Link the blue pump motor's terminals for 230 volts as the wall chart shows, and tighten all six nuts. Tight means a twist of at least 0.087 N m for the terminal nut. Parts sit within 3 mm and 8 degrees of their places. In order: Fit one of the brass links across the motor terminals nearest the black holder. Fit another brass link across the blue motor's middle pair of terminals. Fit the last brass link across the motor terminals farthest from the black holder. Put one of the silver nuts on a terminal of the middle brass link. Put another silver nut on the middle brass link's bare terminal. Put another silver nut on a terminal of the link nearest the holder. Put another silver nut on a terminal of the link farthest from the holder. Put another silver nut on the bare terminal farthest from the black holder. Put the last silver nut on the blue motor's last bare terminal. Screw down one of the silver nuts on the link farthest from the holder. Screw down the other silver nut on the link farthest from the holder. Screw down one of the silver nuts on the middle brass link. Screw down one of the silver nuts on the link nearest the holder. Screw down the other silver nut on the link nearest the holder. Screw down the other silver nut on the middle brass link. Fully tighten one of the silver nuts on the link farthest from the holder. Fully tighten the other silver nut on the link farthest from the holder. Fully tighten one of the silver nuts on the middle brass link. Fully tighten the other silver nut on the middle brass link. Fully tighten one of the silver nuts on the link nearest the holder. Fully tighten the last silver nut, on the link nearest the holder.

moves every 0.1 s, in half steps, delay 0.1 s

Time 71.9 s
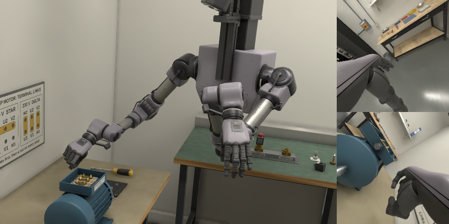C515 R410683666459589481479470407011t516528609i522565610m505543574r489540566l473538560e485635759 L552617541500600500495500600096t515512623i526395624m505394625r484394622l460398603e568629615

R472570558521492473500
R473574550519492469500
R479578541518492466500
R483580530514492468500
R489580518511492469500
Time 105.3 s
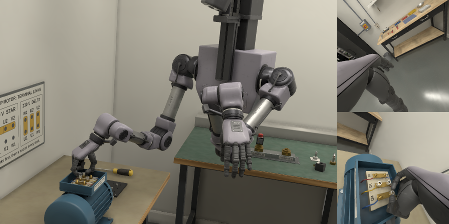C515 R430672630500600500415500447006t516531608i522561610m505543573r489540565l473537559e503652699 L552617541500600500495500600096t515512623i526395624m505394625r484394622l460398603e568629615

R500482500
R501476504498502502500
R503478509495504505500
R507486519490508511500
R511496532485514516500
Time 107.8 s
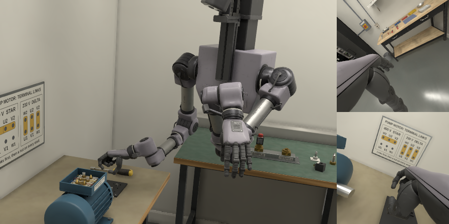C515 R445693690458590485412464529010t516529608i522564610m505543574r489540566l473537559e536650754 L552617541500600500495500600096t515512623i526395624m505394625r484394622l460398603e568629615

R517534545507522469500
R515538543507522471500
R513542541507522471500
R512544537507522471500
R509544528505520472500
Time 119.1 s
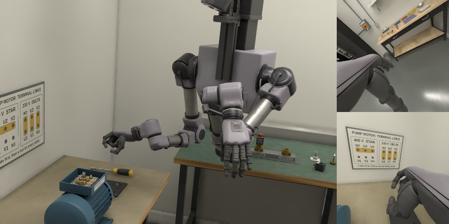C515 R448666686446581477431472567010t515529608i522564609m505543574r489540566l473537559e544654736 L552617541500600500495500600096t515512623i526395624m505394625r484394622l460398603e568629615

R522544585525498482500
R521554583527496474500
R520566574523494469500
R514576561517494468500
R510586548514494468500
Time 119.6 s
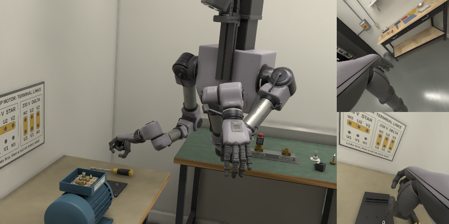C515 R454681708465593494422474557010t515529608i522564609m505543574r489540566l473537559e542646759 L552617541500600500495500600096t515512623i526395624m505394625r484394622l460398603e568629615

R506594536510492467500
R504598523506492466500
R502598512503492468500
R499588506502494474500
R498568502501496482500
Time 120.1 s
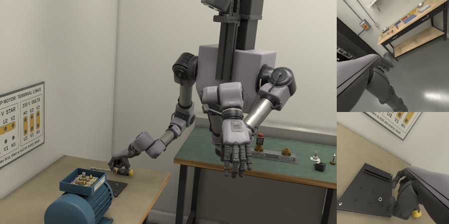C515 R457707716494600499413495550010t515529608i522564609m505543574r489540566l473537559e533643766 L552617541500600500495500600096t515512623i526395624m505394625r484394622l460398603e568629615

R498546502
R500520500
hold
hold
hold
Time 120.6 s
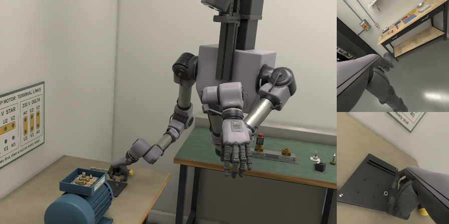C515 R457715716500600500413500549010t515529608i522564609m505543574r489540566l473537559e531645764 L552617541500600500495500600096t515512623i526395624m505394625r484394622l460398603e568629615

R493510491
R490522484
R492528485
R497526495500500498500
R500516500
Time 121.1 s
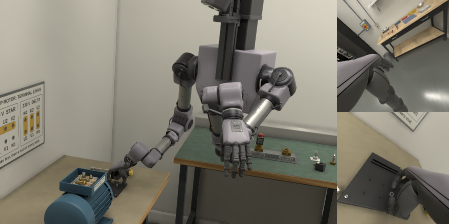C515 R455720714500600500413500549010t515529608i522564609m505543574r489540566l473537559e530647760 L552617541500600500495500600096t515512623i526395624m505394625r484394622l460398603e568629615

hold
hold
Rt500503500i500499500
Rt500506500i499496500
hold
Ri499496501
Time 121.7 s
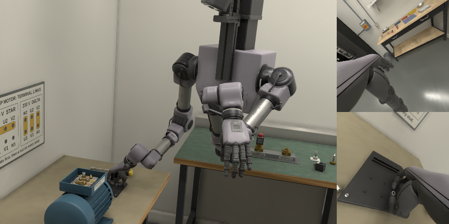C515 R455721714500600500413501549005t515532608i522562609m505543574r489540566l473537559e530648759 L552617541500600500495500600096t515512623i526395624m505394625r484394622l460398603e568629615

Ri499496501
Ri499496500
Rt500502500i499495500
Rt500500501i500499500
Rt501501499i500499499m500500499r500500499
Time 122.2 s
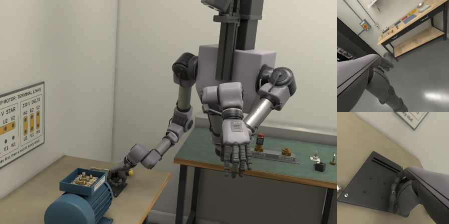C515 R455721714500600500413500549000t515535608i522556609m505543574r489540566l473537559e530648759 L552617541500600500495500600096t515512623i526395624m505394625r484394622l460398603e568629615

Rt501503498i500497498m500500497r500500497l500500498
Ri500497498
Ri500496499m500500497r500500497l500500497
Rm500500497r500500497
Rm500500497l500500498
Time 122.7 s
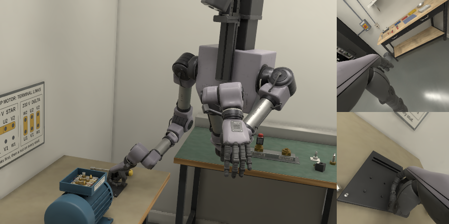C515 R455721714500600500413501549000t515535607i522556609m505543571r489540562l473537557e530648759 L552617541500600500495500600096t515512623i526395624m505394625r484394622l460398603e568629615

Rt501503499m500500497r500500497l500500498
Rt501504499m500500497l500500498
R500496500
R500490500m500500497r500501498l500501498
R498478500500498502500
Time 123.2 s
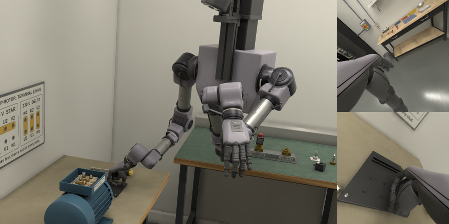C515 R455721714500600500413501549000t515536608i522556609m505544566r489540559l473537554e530647759 L552617541500600500495500600096t515512623i526395624m505394625r484394622l460398603e568629615

R497462495499498506500
R495446483500496512500i500496498m500501499r500501499l500501499
R491436470499492520500
R487436457496488526500
R484436451495486530500
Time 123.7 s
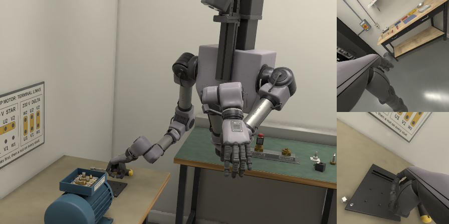C515 R453707709489599498411491545000t515536608i522556609m505544564r488542557l473539552e532646761 L552617541500600500495500600096t515512623i526395624m505394625r484394622l460398603e568629615

R481440442493484531500
R482444438491484531500
R482446436488486533500
R482452436486486532500
R483454432486484532500
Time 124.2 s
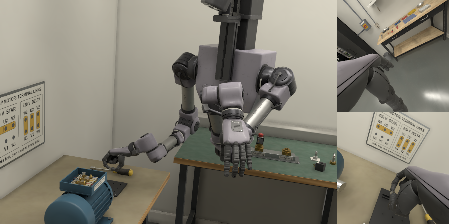C515 R447691693462592488412468534000t515536608i522556609m505544564r488542557l473539552e538649755 L552617541500600500495500600096t515512623i526395624m505394625r484394622l460398603e568629615

R483456432485484528500
R484456428486484522500
R484458428489484514500
R484460428492486509500
R482460426495486503500
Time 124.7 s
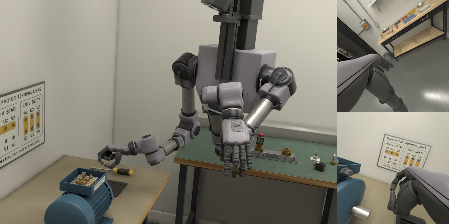C515 R442679673447580472415453526000t515536608i522556609m505544564r488542557l473539552e539652746 L552617541500600500495500600096t515512623i526395624m505394625r484394622l460398603e568629615

R482462424498484500500
R483462422501484494500
R485464420508486487500
R485466418514486480500
R484468416518486477500
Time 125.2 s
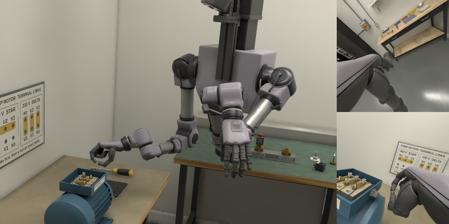C515 R438669652456584467410458513000t515536608i522556609m505544564r488542557l473539552e535657727 L552617541500600500495500600096t515512623i526395624m505394625r484394622l460398603e568629615

R484470414520484475500
R486474413522484475500
R486480413524486476500
R486486413524486476500
R486494414524486476500
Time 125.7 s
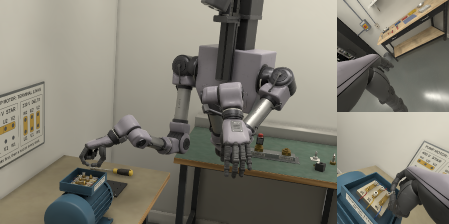C515 R435663629480596481402479494000t515536608i522556609m505544564r488542557l473539552e523655696 L552617541500600500495500600096t515512623i526395624m505394625r484394622l460398603e568629615

R488506429524486476500
R491516446524488478500
R495526469517492485500
R498530486509496493500
R500522498502498498500
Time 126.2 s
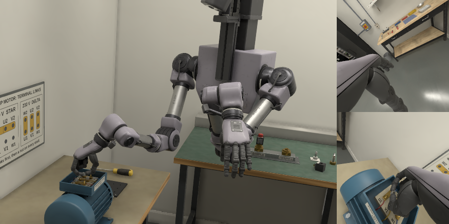C515 R433667614500600499402499482000t515536608i522556609m505544564r488542557l473539552e510645676 L552617541500600500495500600096t515512623i526395624m505394625r484394622l460398603e568629615

hold
R498502502500500500500
hold
R500500500
R500504500
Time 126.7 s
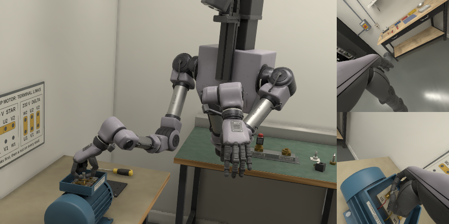C515 R433669614500600500402500481000t515536608i522556609m505544564r488542557l473539552e510645676 L552617541500600500495500600096t515512623i526395624m505394625r484394622l460398603e568629615

R500508500
R502508500
R500508500
R500508500t500503499l500501500
R500506500
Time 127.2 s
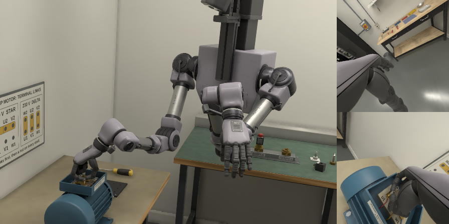C515 R433671614500600500402500481000t515536608i522556609m505544564r488542557l473539552e510645677 L552617541500600500495500600096t515512623i526395624m505394625r484394622l460398603e568629615

R500506500
R500506500
R500508500
R502508500
R502506500
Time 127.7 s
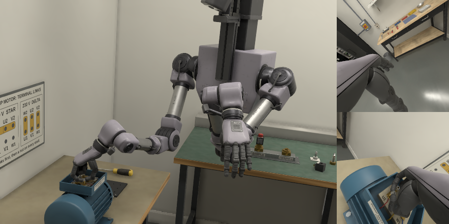C515 R433672614500600500402500481000t514536607i522555609m505544564r488542557l472540552e510646677 L552617541500600500495500600096t515512623i526395624m505394625r484394622l460398603e568629615

hold
hold
Rt501502500i500497499
Rt500501500i500499500
Rt500499500i500501500
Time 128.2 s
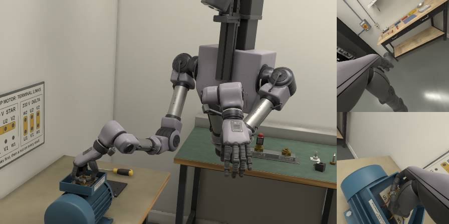C515 R433673614500600500402500481000t514535608i522555609m505544564r488542557l472540552e510646677 L552617541500600500495500600096t515512623i526395624m505394625r484394622l460398603e568629615

hold
Ri500501500
Rt500499500i500501500
Rt500497500i500503500
Rt500496500
